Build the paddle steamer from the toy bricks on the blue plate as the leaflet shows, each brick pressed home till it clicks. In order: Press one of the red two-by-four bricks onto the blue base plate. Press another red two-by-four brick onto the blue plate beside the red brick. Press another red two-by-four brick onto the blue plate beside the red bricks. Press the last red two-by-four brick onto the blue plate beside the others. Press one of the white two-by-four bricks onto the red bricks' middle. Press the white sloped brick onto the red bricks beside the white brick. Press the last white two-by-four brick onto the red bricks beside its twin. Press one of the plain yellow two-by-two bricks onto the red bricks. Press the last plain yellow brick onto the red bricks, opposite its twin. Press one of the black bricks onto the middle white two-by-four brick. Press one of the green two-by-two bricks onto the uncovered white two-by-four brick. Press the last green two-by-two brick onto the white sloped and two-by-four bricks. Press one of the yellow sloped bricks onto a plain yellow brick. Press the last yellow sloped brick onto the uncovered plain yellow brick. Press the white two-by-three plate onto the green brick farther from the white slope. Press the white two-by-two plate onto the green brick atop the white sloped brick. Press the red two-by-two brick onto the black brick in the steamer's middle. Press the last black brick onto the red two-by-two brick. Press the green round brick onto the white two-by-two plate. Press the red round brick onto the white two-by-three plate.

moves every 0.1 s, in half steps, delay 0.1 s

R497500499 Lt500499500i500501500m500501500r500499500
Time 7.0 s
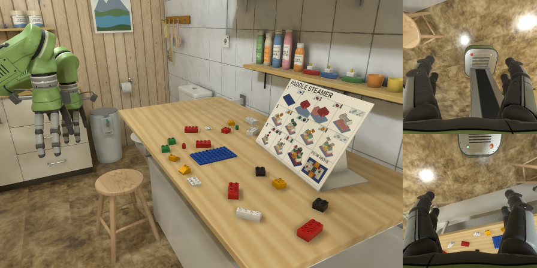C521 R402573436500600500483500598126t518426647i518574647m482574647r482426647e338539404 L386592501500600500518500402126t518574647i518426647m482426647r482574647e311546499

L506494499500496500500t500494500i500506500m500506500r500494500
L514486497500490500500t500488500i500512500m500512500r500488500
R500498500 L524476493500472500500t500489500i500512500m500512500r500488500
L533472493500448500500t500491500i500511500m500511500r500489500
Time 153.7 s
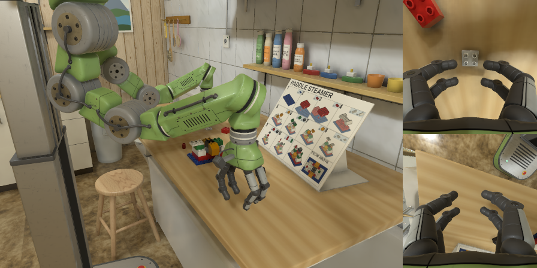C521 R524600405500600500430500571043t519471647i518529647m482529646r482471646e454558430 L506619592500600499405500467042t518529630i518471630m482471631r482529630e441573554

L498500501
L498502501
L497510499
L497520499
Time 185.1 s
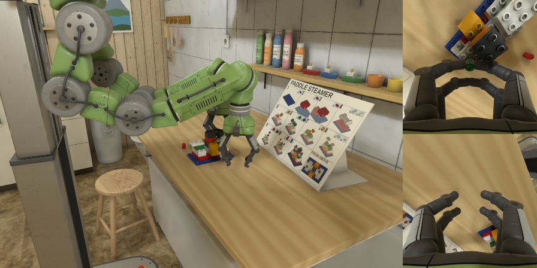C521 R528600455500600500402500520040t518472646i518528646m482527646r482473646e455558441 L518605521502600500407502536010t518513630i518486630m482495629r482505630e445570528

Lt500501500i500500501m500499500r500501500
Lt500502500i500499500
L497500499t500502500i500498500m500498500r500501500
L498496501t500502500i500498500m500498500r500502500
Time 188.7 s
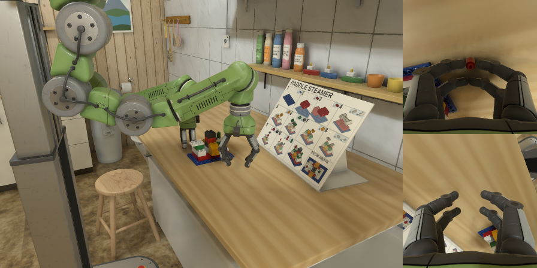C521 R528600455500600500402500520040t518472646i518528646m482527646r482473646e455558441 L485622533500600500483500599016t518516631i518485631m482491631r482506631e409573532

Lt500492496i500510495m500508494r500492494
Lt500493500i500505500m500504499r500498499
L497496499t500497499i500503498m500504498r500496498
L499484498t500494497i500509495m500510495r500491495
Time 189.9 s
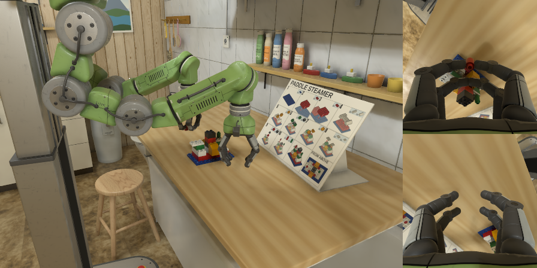C521 R528600455500600500402500520040t518472646i518528646m482527646r482473646e455558441 L489598521501600500548500588010t518513630i518487630m482494630r482504630e415559530

L515476438497600499500
L516490440497598499500e531490485
L516502443497594499500e528500484
Re500498500 L512522452497578499500e522510485
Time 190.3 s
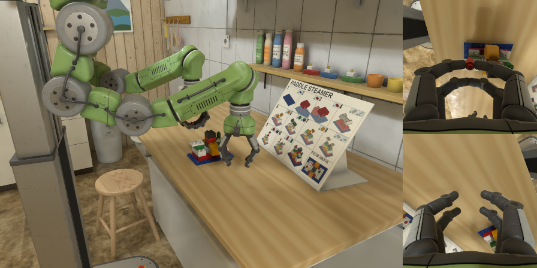C521 R528600455500600500402500520040t518472646i518528646m482527646r482473646e455558441 L493593507500600498594500534010t518513630i518487630m482494630r482504630e421553527

L510534465497558499500e513508490
L503540482497532499500
L499530494
L497516502
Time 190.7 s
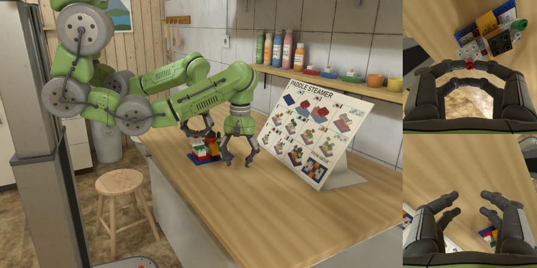C521 R528600455500600500402500520040t518472646i518528646m482527646r482473646e455558441 L495599499498600497600501490010t518513630i518487630m482494630r482504630e425554525

L497506502499500498500
hold
hold
L500504500502500499500
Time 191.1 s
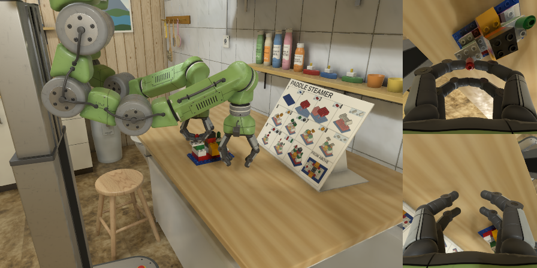C521 R528600455500600500402500520040t518472646i518528646m482527646r482473646e455558441 L495602499499600496599500490010t518513630i518487630m482494630r482504630e424556525

L499510498506500499500
L497512499
L497510499
L498508501
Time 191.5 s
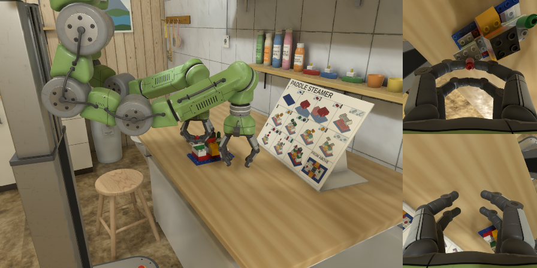C521 R528600455500600500402500520040t518472646i518528646m482527646r482473646e455558441 L495603499500600499599500490010t518513630i518487630m482494630r482504630e424557525

L498508501
L497510502
L498510501
L498508501
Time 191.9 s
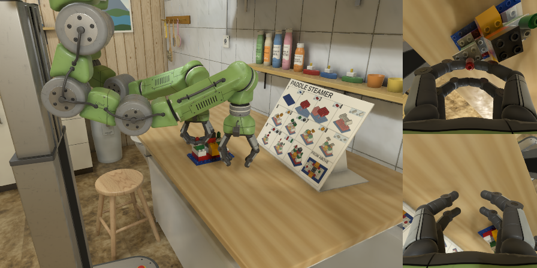C521 R528600455500600500402500520040t518472646i518528646m482527646r482473646e455558441 L496605499500600499599500490010t518513630i518486630m482494630r482504630e424558525

hold
hold
L497502502t500495498i500509497m500508496r500492496
L497500502t500500501i500501500m500501500r500499500
L497500502t500501500i500499500m500499500r500501500
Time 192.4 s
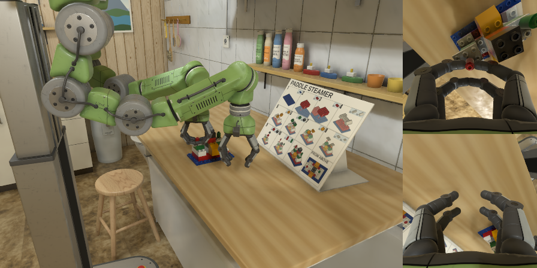C521 R528600455500600500402500520040t518472646i518528646m482527646r482473646e455558441 L496605499500600499599500490010t518513630i518486630m482494631r482504630e424558525

L497500502t500502499i500499499m500499499r500501499
Lt500502499i500498500m500498499r500502499
L497498502t500503500i500497500
L498486501t500508501i500492500m500489500r500511500
L500470500t500506500i500494500r500512500
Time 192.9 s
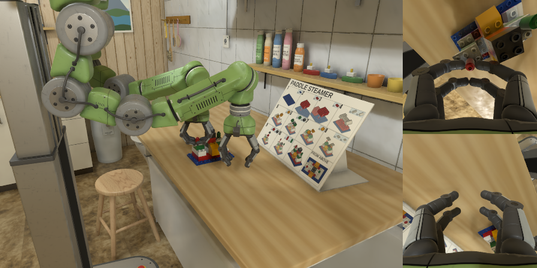C521 R528600455500600500402500520040t518472646i518528646m482527646r482473646e455558441 L495605499500600499599500490016t518516630i518484630m482491630r482507630e424558525

L515446498500498500500t500503500i500497500
L534430499t500498500i500502500m500497500
L566430499500496500500t500503500i500497500m500494500r500507500
L591442499500494500500t500509501i500491501m500489500r500512501
